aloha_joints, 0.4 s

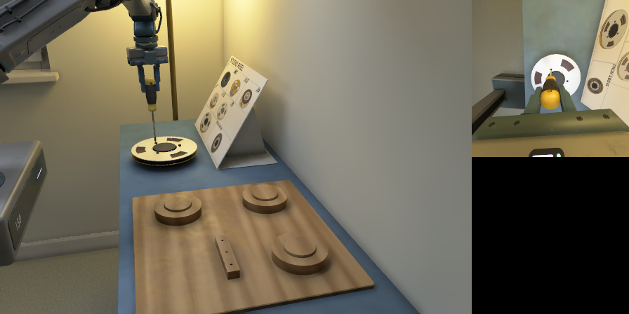R joints -28 59 53 69 -46 73 -20, 433 518 1022, 0 0 -100, 99 16 0, 31. Torso joints 601. Base. Camera 378 -727 1320, 23 89 -40, 97 -25 0
[-0.492, 1.036, 0.928, 1.204, -0.810, 1.267, -0.343, 0.28, 0.601, 0.000, 0.000, 0.000]

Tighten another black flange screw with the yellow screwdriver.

[-0.434, 1.094, 1.075, 1.219, -0.945, 1.324, -1.209, 0.20, 0.599, 0.000, 0.000, 0.000]
